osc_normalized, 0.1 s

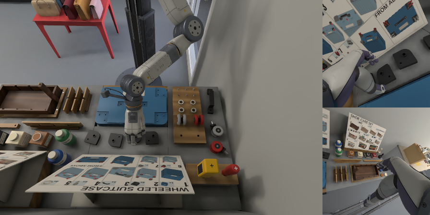R 447 68 465, 0 0 -100, 100 0 0, 96, tips 15 -12 123, 21 106 124, 4 106 125, -13 107 122, -28 104 102. L 497 520 56, 0 0 -100, -77 -63 0, 69, tips 15 -5 125, 24 -89 125, 6 -89 125, -10 -40 66, -22 -39 60. Base. Camera 618 762 723, -38 -30 -87, -63 78 1

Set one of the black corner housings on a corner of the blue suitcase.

[0.000, 0.000, 0.000, 0.000, 0.000, 0.000, -1.00, 0.000, 0.000, 0.000, 0.000, 0.000, 0.000, 0.000, 0.000, 0.000, 0.000, 0.000, 0.000, 0.000, 0.000, 0.000, 0.005, 0.002, -0.027, 0.000, 0.000, 0.000, -0.45, 0.000, 0.000, 0.000, 0.000, 0.000, 0.000, 0.000, 0.000, 0.000, 0.000, 0.000, 0.000, 0.000, 0.000, 0.000, 0.000, 0.000, 0.000]
